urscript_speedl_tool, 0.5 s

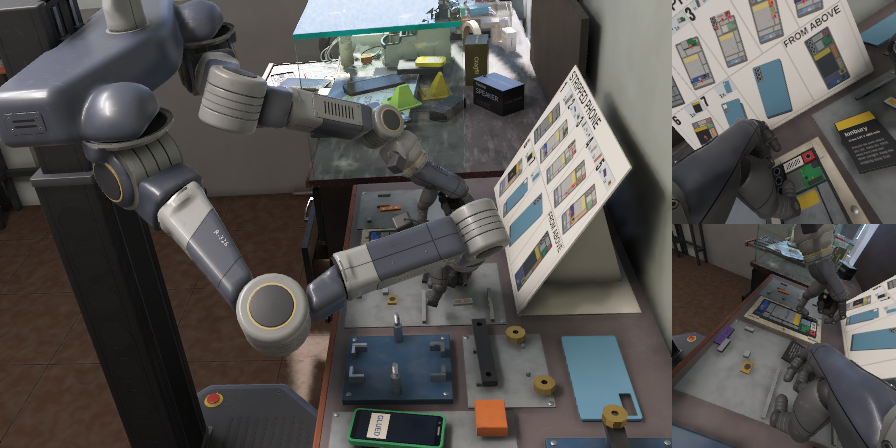R 76 734 951, -32 95 2, 16 4 99, 9, tips 18 30 106, 18 64 108, 6 43 74, -10 40 66, -22 39 59. L 132 737 1149, 0 99 -13, -100 0 6, 26, tips 16 -19 108, 16 -76 108, 7 -43 74, -10 -40 66, -21 -39 59. Base. Camera 765, -6 52 85, 99 11 0

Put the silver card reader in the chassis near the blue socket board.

speedl(in_tool([-0.081, 0.031, -0.003, 0.02, -0.53, -0.64]), a=5) # right
rq_move(232) # right
set_thumb([0.000, 0.000, 0.000]) # right
set_index([0.000, 0.000, 0.000]) # right
set_middle([0.000, 0.000, 0.000]) # right
set_ring([0.000, 0.000, 0.000]) # right
set_little([0.000, 0.000, 0.000]) # right
speedl(in_tool([-0.153, 0.122, -0.034, -0.01, -0.17, -0.08]), a=5) # left
rq_move(176) # left
set_thumb([0.000, 0.000, 0.000]) # left
set_index([0.000, 0.000, 0.000]) # left
set_middle([0.000, 0.000, 0.000]) # left
set_ring([0.000, 0.000, 0.000]) # left
set_little([0.000, 0.000, 0.000]) # left
set_base([0.000, 0.000, 0.000])
